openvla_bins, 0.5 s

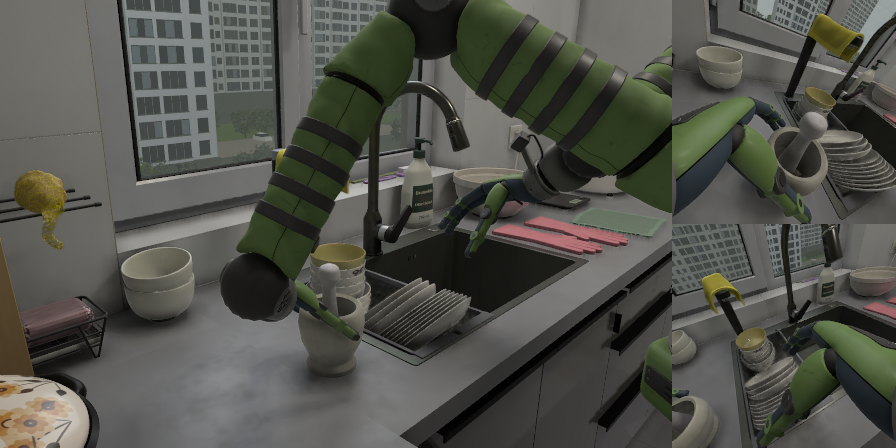R 210 23 925, -63 75 18, -7 -29 95, 118, tips 15 -27 141, 23 110 144, 6 110 144. L -18 146 844, 59 50 64, 62 22 -75, 118, tips 15 28 141, 24 -110 144, 7 -110 144. Camera 474, 0 -96 -29

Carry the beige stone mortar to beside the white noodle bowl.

128 128 128 128 128 128 255 128 128 128 128 128 128 128 128 128 135 134 136 128 128 128 255 128 128 128 128 128 128 128 128 128
